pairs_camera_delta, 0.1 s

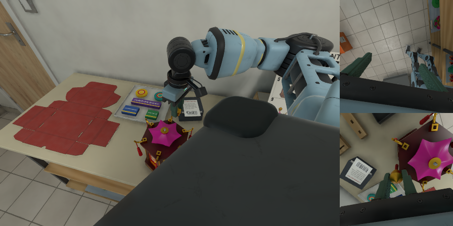R 26 -9 554, -1 69 73, -55 60 -58, 26. L -435 326 31, -1 69 72, 71 -51 49, 110. Base. Head -45 46. Camera 1395, 0 -69 -72

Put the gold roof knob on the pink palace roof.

R: position x=-25 y=+14 z=-48 rotation rx=+0.0 ry=-7.6 rz=-8.0 grip=-25 | L: position x=+0 y=+0 z=+0 | base forward=+0 left=+0 turn_left=+0.0
